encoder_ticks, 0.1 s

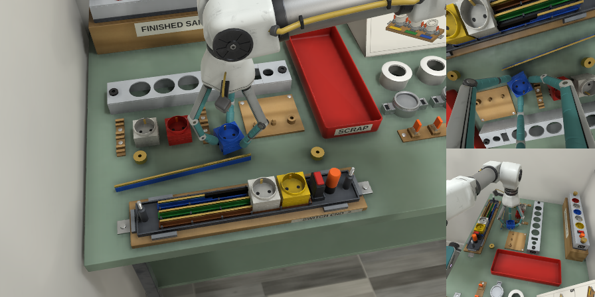R joints 111 21 -105 102 100 -78 39, 597 9 26, 0 0 -100, 77 63 0, 47, tips 0 -31 199, 23 14 198, -28 16 199. Torso joints 243. Camera 125 138 645, 58 -14 -80, -27 -96 -2
3316,2286,854,3205,3189,1163,2488,47,0,-31,199,23,14,198,-28,16,199,243

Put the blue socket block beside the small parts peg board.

3318,2284,855,3203,3193,1158,2494,51,0,-33,199,24,14,199,-30,17,199,243
